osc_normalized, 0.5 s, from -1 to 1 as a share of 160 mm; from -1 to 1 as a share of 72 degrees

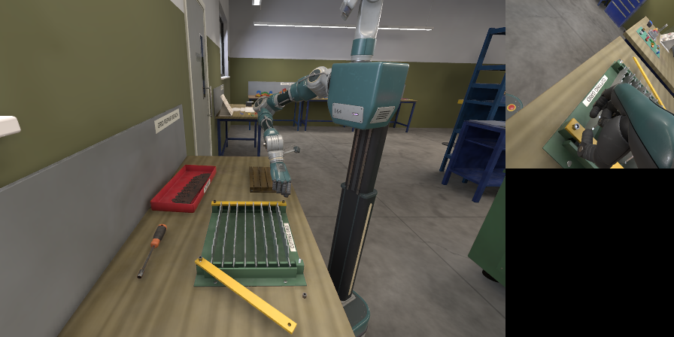R 288 -92 82, 1 -2 -100, 27 96 -1, 10, tips 17 29 106, 17 65 108, 6 43 74, -10 41 65, -22 40 59. Base. Camera 841 584 553, -47 -79 -38, -86 51 2

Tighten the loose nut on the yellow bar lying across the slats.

[0.440, -0.242, 0.017, 0.001, -0.007, -0.151, 0.80, 0.000, 0.000, 0.000, 0.000, 0.000, 0.000, 0.000, 0.000, 0.000, 0.000, 0.002, 0.007, 0.005, -0.006, 0.004, 0.000, 0.000, 0.000]
